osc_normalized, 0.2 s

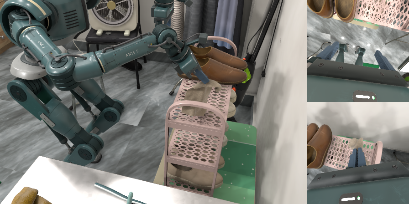R 667 -195 921, 59 27 -76, 42 -91 0, 3. L 481 -13 966, 0 0 -100, 0 -100 0, 110. Camera 744 -1042 1452, -23 77 -60, 96 28 0

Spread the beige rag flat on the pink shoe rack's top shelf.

[0.002, -0.015, 0.025, 0.001, -0.002, 0.018, 0.89, 0.000, 0.000, 0.000, 0.000, 0.000, 0.000, -1.00]
